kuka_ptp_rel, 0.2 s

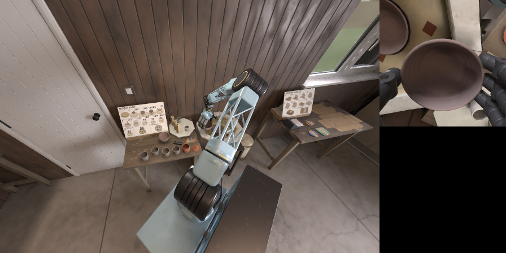R joints 88 59 38 92 133 -46 70, 392 -648 169, 0 0 -100, 17 99 0, 112, tips 0 -70 176, 30 59 178, 0 65 178, -30 60 178. Torso joints 679. Base. Head -52 46. Camera -11 139 1032, 43 -55 -72, -79 -61 0

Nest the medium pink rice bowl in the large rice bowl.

PTP_REL {A1 1.87, A2 2.62, A3 0.25, A4 -5.33, A5 0.50, A6 -2.34, A7 -4.96}
GRIP(97.7)
